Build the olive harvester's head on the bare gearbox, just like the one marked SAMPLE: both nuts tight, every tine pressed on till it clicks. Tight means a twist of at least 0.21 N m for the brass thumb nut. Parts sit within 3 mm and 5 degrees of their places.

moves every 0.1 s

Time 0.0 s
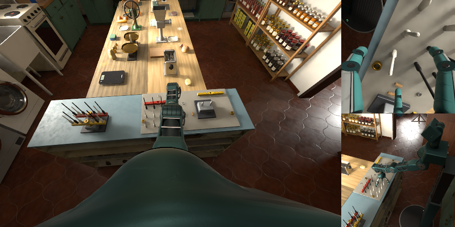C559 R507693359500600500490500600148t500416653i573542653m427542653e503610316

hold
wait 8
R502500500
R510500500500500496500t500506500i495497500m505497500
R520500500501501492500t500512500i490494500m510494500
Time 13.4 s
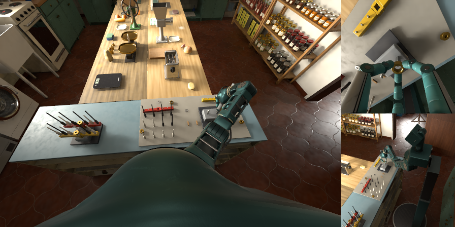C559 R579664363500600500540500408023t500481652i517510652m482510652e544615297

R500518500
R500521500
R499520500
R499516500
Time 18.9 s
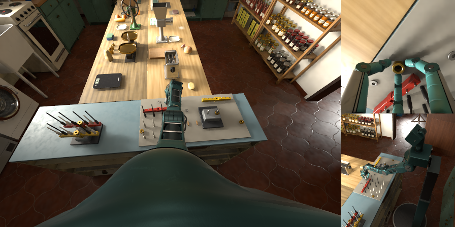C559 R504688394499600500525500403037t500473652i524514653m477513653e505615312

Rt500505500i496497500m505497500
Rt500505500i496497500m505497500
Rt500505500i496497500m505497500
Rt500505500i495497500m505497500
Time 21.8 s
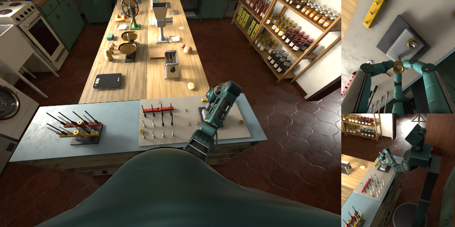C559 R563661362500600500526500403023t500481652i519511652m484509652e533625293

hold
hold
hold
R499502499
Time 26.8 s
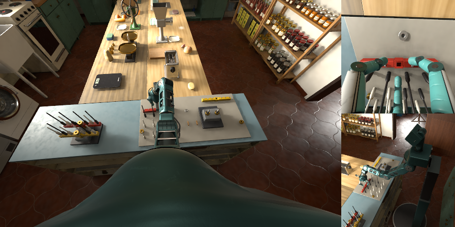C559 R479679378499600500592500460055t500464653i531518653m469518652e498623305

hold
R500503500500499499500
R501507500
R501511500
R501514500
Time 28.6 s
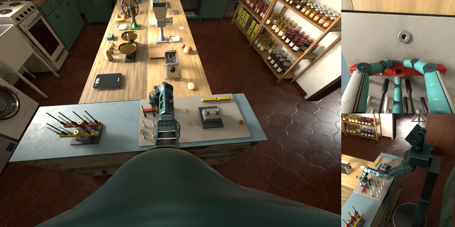C559 R480688378500600500592500461032t500476651i520512651m478513652e498623305

Rt500511497i487493495m514492494
Rt500519491i477487487m525486486
Rt500516493i481489489m523487488
Rt500508496i488493494m517490492
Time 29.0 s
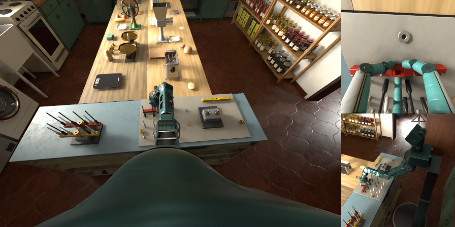C559 R480688378500600500592500461026t500481651i517510651m478513652e498623305

R500495500500501500500t500504499i493496497m512493495
R500486500t500502499i496498498m509495496
R500475500500503500500t500501500i498499499m507496497
R500465500500506500500t500499500i499500500m506497498
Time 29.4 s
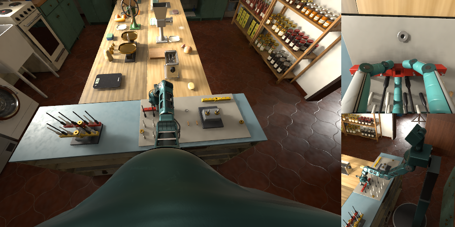C559 R480682378500600501591500459028t500480651i518510651m477513652e498623304

R500457499500510500500i500501500m505497498
R502451500499512500500t500498500i500501500m504498498
R506449501499514500500i500501500m504498499
R513449503500516500500t500501500i498500499m506497498
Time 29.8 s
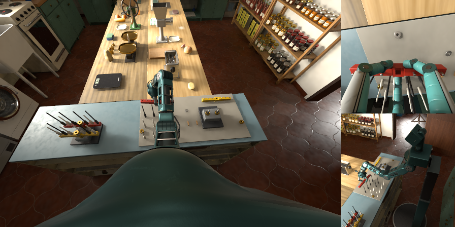C559 R480664378500600500584500446030t500478652i519511651m477513652e498623305

R524455504500518500500t500505498i494497497m509495496
R535463506499519500500t500508497i490494495m514492494
R544476507499520500500i491495496m513493495
R549488509500520500500t500505498m512493495
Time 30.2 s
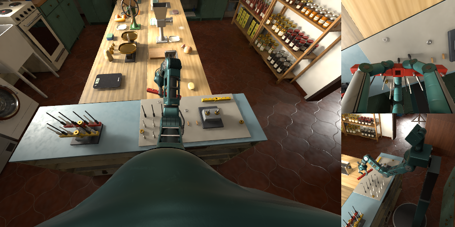C559 R495646381500600500564500423028t500480651i518510651m478513652e504619309

R552499509500520500500i493496497
R552504508500521499500t500504499i494497498m511494496
R552508504500522499500t500503499m510494496
R552509501500522499500i495497498
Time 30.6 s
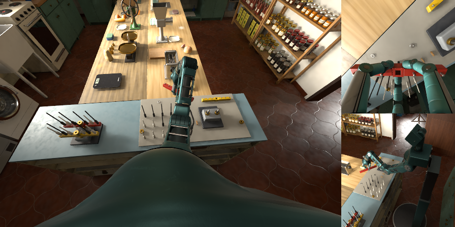C559 R517647384500600500536500407028t500479651i518510651m477513652e513618309

R552509497500521500500t500502499i496498498m509495497
R552508494501521500500t500501499i497499499m507496497
R551509489501521499500i498499500m506497498
R550509486500520499500t500501500i499500500
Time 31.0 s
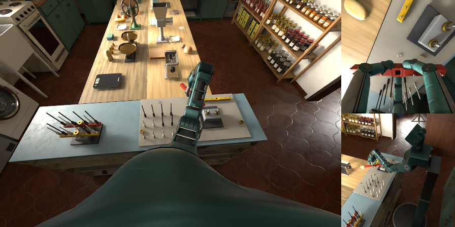C559 R540651381500600500505500400029t500479651i518511651m477513653e521619306

R549508482500519500500t500502500i496498499m508496497
R548508479500518500500i495498498m508495497
R547508477500516499500i496498498m507496497
R546508476500515499500t500500499i498500499m506497498
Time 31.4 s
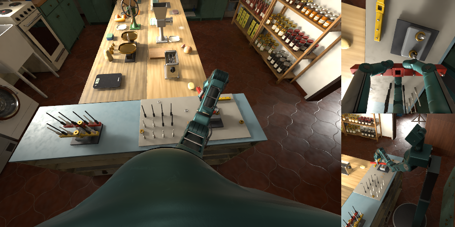C559 R561655373500600500478500402029t500479652i518510651m477513653e529621300

R544508477500513499500t500499500i500500499m505498498
R539507479500511500500i500501500m504498499
R531507483500508500500i499500499m505497498
R521507489500505499500t500504499i495497498m509495497
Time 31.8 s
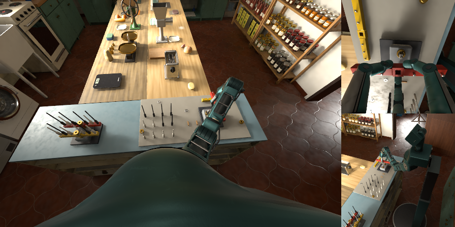C559 R578658364500600500462500407030t500478652i519511651m477513653e536622296

R510506494m509495496
R504504498
R500503500500500500500t500502499i496498499m508496497
Rt500501499i498499499m506497497
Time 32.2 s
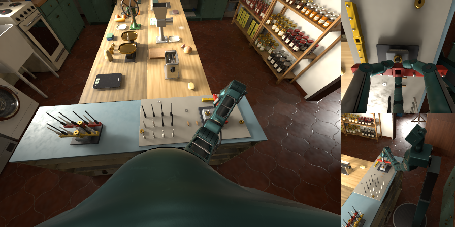C559 R581661362500600500460500408029t500479652i518511651m477513653e537622295

Ri499499500m505497498
Rt500499500m504498499
Rt500502500i497498499m507496498
R500500500t500505498i494496497m510494496
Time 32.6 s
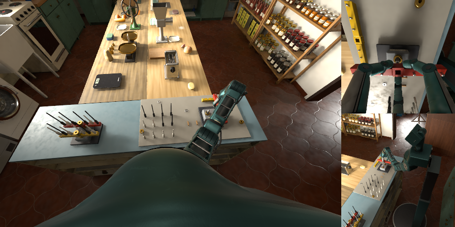C559 R580661362500600500460500408030t500478651i518511651m477513653e536622295

R501502501501501500500t500505498
R502505501t500503499i496498498m508495497
R501509500501500500500t500501500i498499499m506496497
R500512500
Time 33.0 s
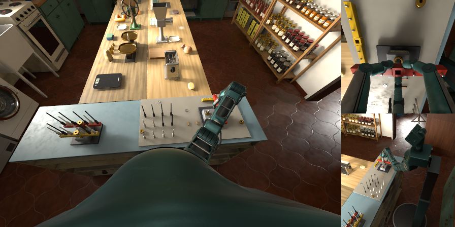C559 R581663363500600501460501408029t500479651i518510651m477513653e536622294

R500513500t500501500i499499500m505497498
R500512500t500500499i499500500
R499511500
R499509499t500499500m504498499
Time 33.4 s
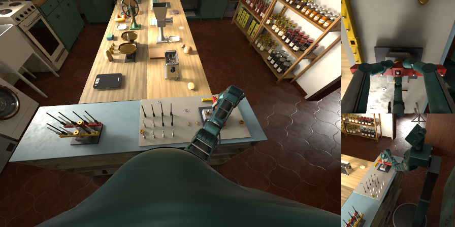C559 R581669363500600501460501408030t500478651i519511652m477513653e536624293

R500506500t500502500i498499499m506496498
R500504500t500505499i493496497m511494496
Rt500507497i491495495m513492494
Rt500505498i493496497m511494495
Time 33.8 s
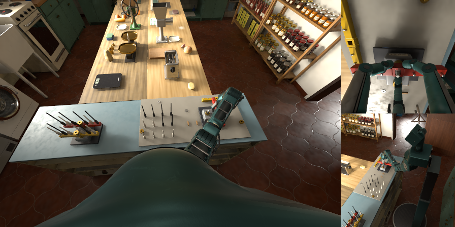C559 R581671363500600501460501408028t500479651i518510651m477513653e535624293

Rt500502499i496498499m508495497
Ri498499499m507496497
Rt500501500i499499500m504498499
Rt500501500i499500500m501500500
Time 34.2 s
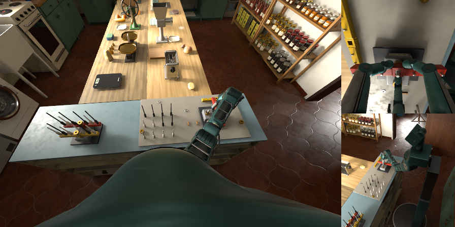C559 R581671363500600502460502408029t500479651i518511651m477513653e535624293

Rt500499500i500500499m499500500
Ri501501499m499501499
Rt500498499i502501499m498501499
Rt500497500i503502500m498501500
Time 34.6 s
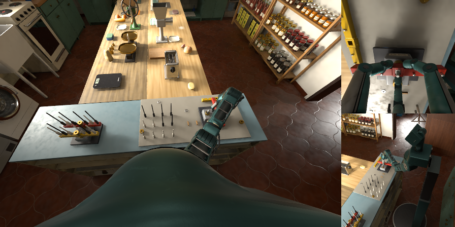C559 R581671363500600502460502408032t500478651i519511651m475514652e535624293

Rt500489500i509505501m493504500
Rt500487501i510506501
Rt500490501i509505501
hold
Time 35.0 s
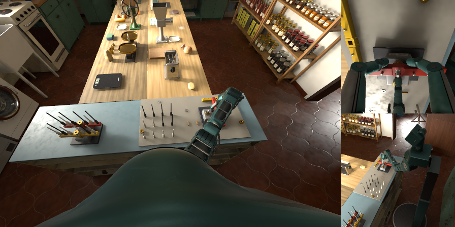C559 R581671363500600502460502408052t500465652i528516652m469518653e536624293

hold
Rt500499500
R500495499
R500486500
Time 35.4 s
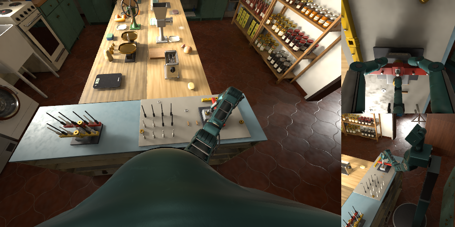C559 R581669363500600502460502408055t500464652i530518652m468518653e535624293

R498475502500498500500
R496466506500494500500
R490463513499490500500
R484465521499487500500
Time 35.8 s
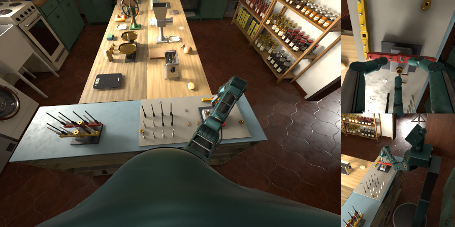C559 R578655367500600501470501405055t500464652i530518652m468518652e537620297

R478470528499485501500
R474477533499484501500
R472483535500484500500
R471487536500485500500
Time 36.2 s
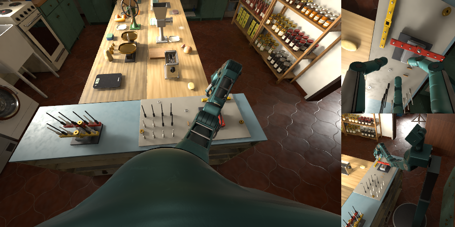C559 R567646381500600500493500400055t500464652i530518652m468518652e536610307

R473489534500487500500
R476490531500489500500
R480492525500492500500
R485494519501495500500
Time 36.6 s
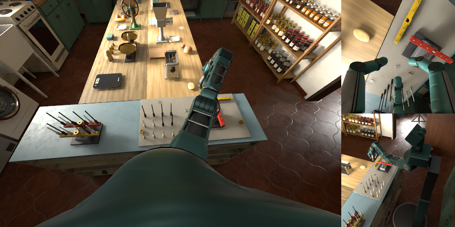C559 R557642393500600499508499400055t500464652i530518652m468518652e533598316

R491496511501497500500
hold
R500500501
hold
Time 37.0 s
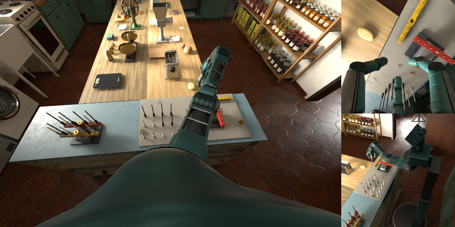C559 R555641395500600500510500400055t500464652i530518652m468518652e532595318

hold
B500500498
B500500494
B500500487
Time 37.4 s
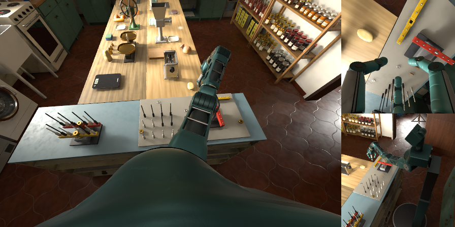C559 R555641395500600500510500400055t500464652i530518652m468518652e532595318

B500500479
R501500499 B500500472
B500500465
B500500459
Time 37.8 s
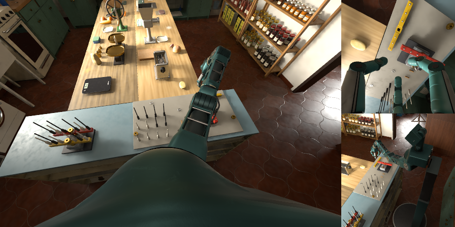C559 R556642395500600500510500400055t500464652i530518652m468518652e530595318

R501499500 B500500453
B500500447
R501500500 B500500442
B500500437
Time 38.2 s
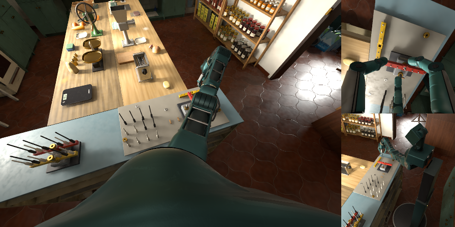C559 R556642395500600500510500400055t500464652i530518652m468518652e530595318

R501500499 B500500432
B500500428
B500500425
B500500422
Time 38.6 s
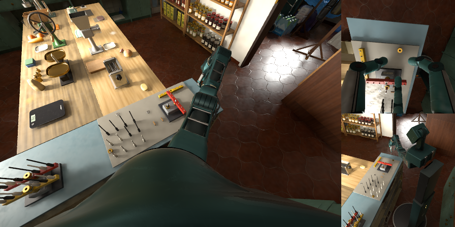C559 R556642395500600500510500400055t500464652i530518652m468518652e529595318

B500500419
R500500500500501500500 B500500417
B500500416
B500500414
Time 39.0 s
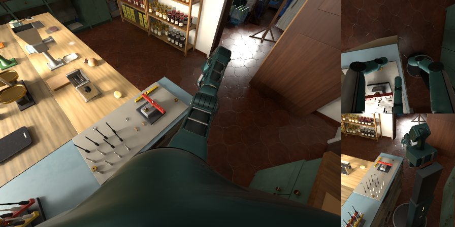C559 R556642395500600500509500400055t500464652i530518652m468518652e529595318

B500500415
B500500415
B500500416
B500500417
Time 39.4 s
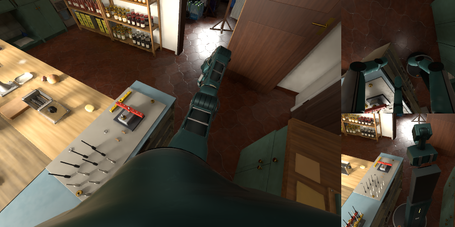C559 R556642395500600500509500400055t500464652i530518652m468518652e529595318

B500500420
B500500422
B500500426
B500500430
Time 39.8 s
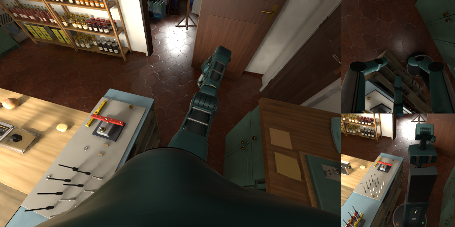C559 R556642395500600500509500400055t500464652i530518652m468518652e530595318

B500500435
B500500439
B500500445
R499499500 B500500450
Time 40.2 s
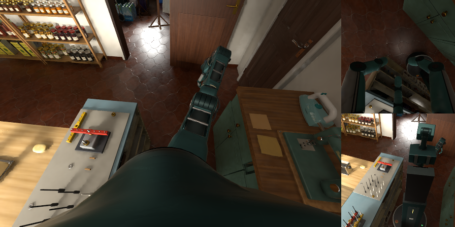C559 R556642395500600500509500400055t500464652i530518652m468518652e530595318

B500500456
R499500500 B500500462
R499500500 B500500469
B500500476
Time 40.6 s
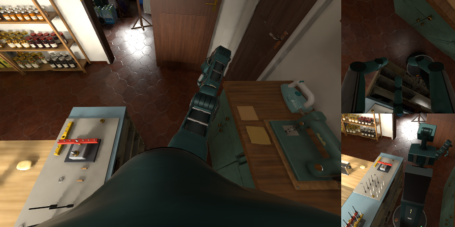C559 R556641395500600500509500400055t500464652i530518652m468518652e531595318

B500500483
R498500501500499500500 B500500490
B502500497
B511500500
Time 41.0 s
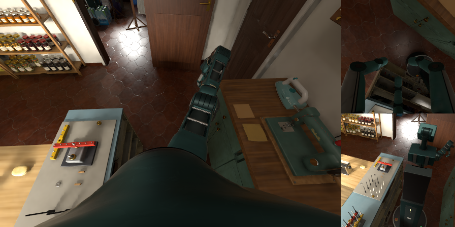C558 R555641395500600500510500400055t500464652i530518652m468518652e532595318

B525500501
B540500500
B551500500
B556500500
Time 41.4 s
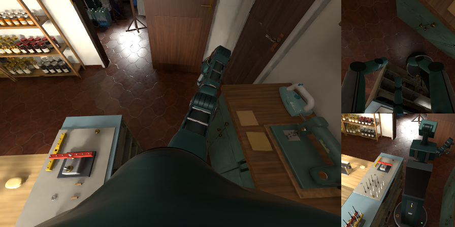C559 R555641395500600500510500400055t500464652i530518652m468518652e532595315

B556500501
B550500500
B539500500
B525500500
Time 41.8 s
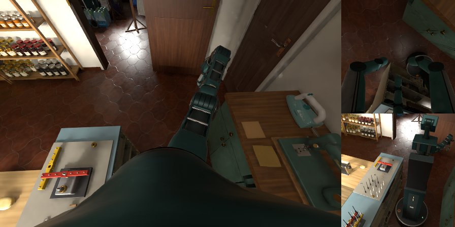C559 R555642395500600499510499400055t500464652i530518652m468518652e532595315

B510500501
B501500504
B499500510
B500500518
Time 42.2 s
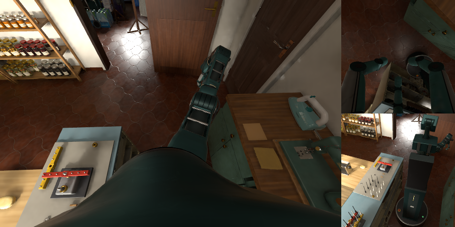C558 R555641396500600500510500400055t500464652i530518652m468518652e532595319

B500500525
R498502503 B500500532
R498501502 B500500538
B500500544
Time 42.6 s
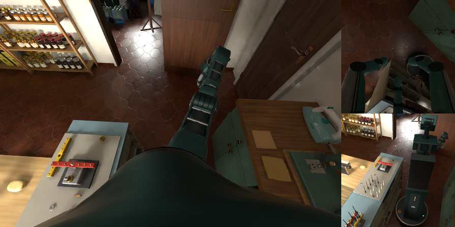C559 R555642395500600500510500400055t500464652i530518652m468518652e533595317

B500500550
R499499499 B500500556
B500500561
B500500566
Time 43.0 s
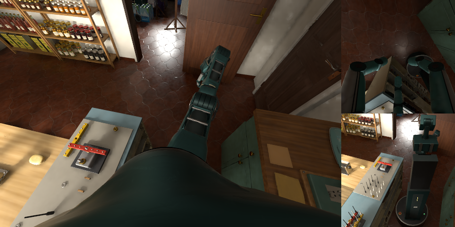C559 R555641395500600500510500400055t500464652i530518652m468518652e534595317

B500500570
B500500574
R499499499 B500500576
B500500579
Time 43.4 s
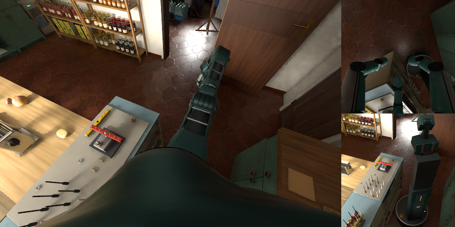C559 R555641395500600500510500400055t500464652i530518652m468518652e534595317

R499500500 B500500582
B500500584
B500500584
B500500586
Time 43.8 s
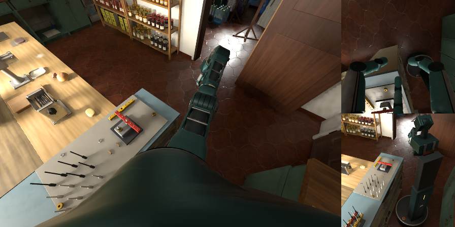C559 R555642395500600500510500400055t500464652i530518652m468518652e534595317

B500500586
B500500584
B500500583
B500500581
